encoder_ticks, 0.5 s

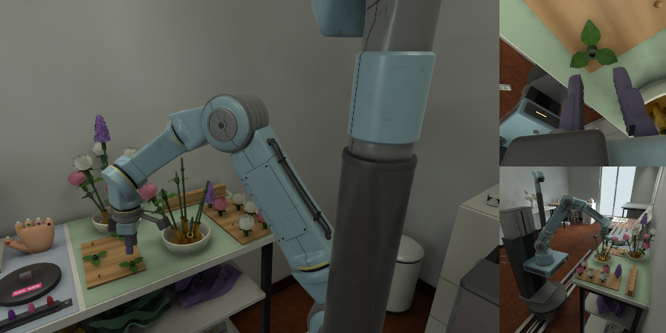R joints -23 29 7 96 -18 60 -46, 523 254 74, 3 6 -100, 86 -51 0, 29. Torso joints 357. Base. Camera -179 392 534, 76 -55 -35, -59 -81 0
1781,2381,2122,3143,1847,2732,1526,29,357,0,0,2048

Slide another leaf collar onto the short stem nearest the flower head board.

1778,2400,2123,3155,1855,2694,1541,29,357,0,0,2048
